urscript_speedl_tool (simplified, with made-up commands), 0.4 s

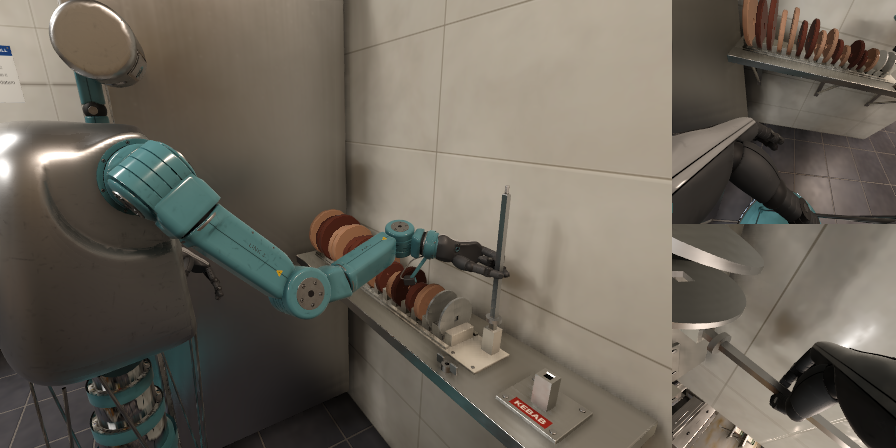R 324 316 640, 48 10 -87, 87 0 48, 0, tips 16 38 123, 17 54 125, 6 44 72. L -373 451 835, 31 65 -69, -59 -44 -68, 96, tips 15 12 123, 21 -106 124, 4 -106 125. Base. Camera 509, -1 31 95, 100 2 0

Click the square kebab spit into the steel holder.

right: speedl(in_tool([-0.001, 0.002, 0.001, 0.00, 0.00, 0.00]), a=5)
right: rq_move(255)
right: set_thumb([0.000, 0.000, 0.000])
right: set_index([0.000, 0.000, 0.000])
right: set_middle([0.000, 0.001, -0.012])
left: speedl(in_tool([0.000, 0.000, 0.000, 0.00, 0.00, 0.00]), a=5)
left: rq_move(0)
left: set_thumb([0.000, 0.000, 0.000])
left: set_index([0.000, 0.000, 0.000])
left: set_middle([0.000, 0.000, 0.000])
set_base([0.000, 0.000, 0.000])
